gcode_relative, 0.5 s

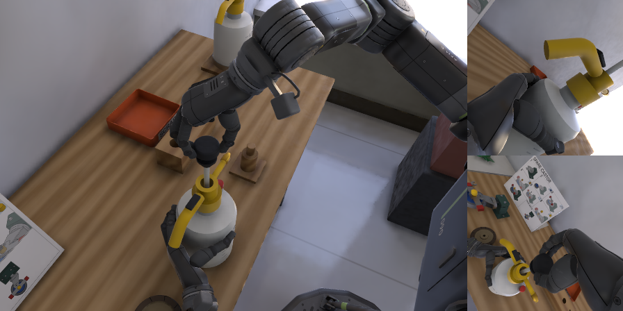R 490 79 357, 0 0 -100, 83 55 0, 35, tips 15 22 124, 24 71 125, 6 73 125, -10 43 56, -22 42 51. L 488 95 132, 5 -100 0, -100 -5 -1, 96, tips 15 17 120, 21 -115 119, 4 -114 121, -12 -114 117, -29 -107 101. Base. Camera 299 421 821, 24 -58 -78, -89 -45 6

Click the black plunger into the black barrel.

T1 G91 G1 X0.4 Y-0.1 Z-57.0 A-0.1 B0.5 C0.0 S20.2
